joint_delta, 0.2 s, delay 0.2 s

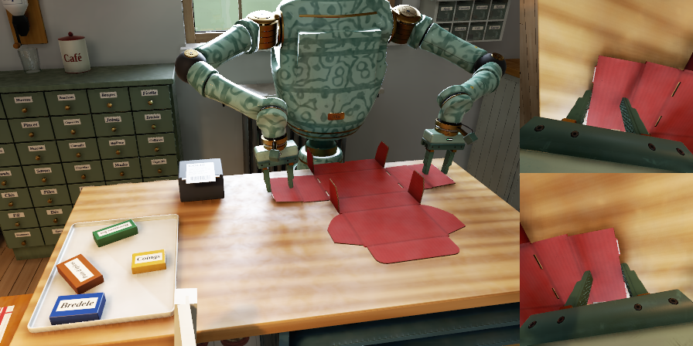R joints 81 54 -96 102 103 -81 72, 462 -260 22, 0 10 -100, 3 -99 -10, 52. L joints 66 48 -78 105 99 -96 86, 450 215 21, 0 -9 -100, 2 -100 9, 52. Torso joints 322. Base. Camera 1484 -468 593, -88 13 -45, 16 99 -2

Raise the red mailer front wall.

R525502506523529475524498 L527500502521534478527498 B500500500
